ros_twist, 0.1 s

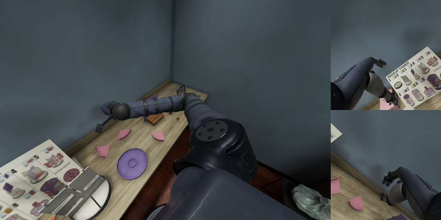R 595 -243 321, 37 -17 -91, 93 2 37, 26, tips 15 26 124, 24 67 126, 6 67 125, -10 40 66, -21 39 60. L 529 330 442, 42 -4 -91, -90 8 -42, 96, tips 15 12 123, 24 -105 124, 6 -106 125, -10 -40 66, -21 -39 60. Base. Head -54 43. Camera 98 -67 771, 42 -59 -68, -81 -58 0

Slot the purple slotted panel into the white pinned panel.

right_twist: {linear: {x: 0.039, y: -0.224, z: 0.001}, angular: {x: -0.24, y: 0.15, z: -0.12}}
right_gripper: {position: 0.026}
right_thumb: {thumb_x: 0.000, thumb_y: 0.000, thumb_z: 0.000}
right_index: {index_x: 0.000, index_y: 0.000, index_z: 0.000}
right_middle: {middle_x: 0.000, middle_y: 0.000, middle_z: 0.000}
right_ring: {ring_x: 0.000, ring_y: 0.000, ring_z: 0.000}
right_little: {little_x: 0.000, little_y: 0.000, little_z: 0.000}
left_twist: {linear: {x: 0.000, y: 0.000, z: 0.000}, angular: {x: 0.00, y: 0.00, z: 0.00}}
left_gripper: {position: 0.096}
left_thumb: {thumb_x: 0.000, thumb_y: 0.000, thumb_z: 0.000}
left_index: {index_x: 0.000, index_y: 0.000, index_z: 0.000}
left_middle: {middle_x: 0.000, middle_y: 0.000, middle_z: 0.000}
left_ring: {ring_x: 0.000, ring_y: 0.000, ring_z: 0.000}
left_little: {little_x: 0.000, little_y: 0.000, little_z: 0.000}
cmd_vel: {linear: {x: 0.000, y: 0.000}, angular: {z: 0.00}}
head: {pan: 0.00, tilt: 0.00}
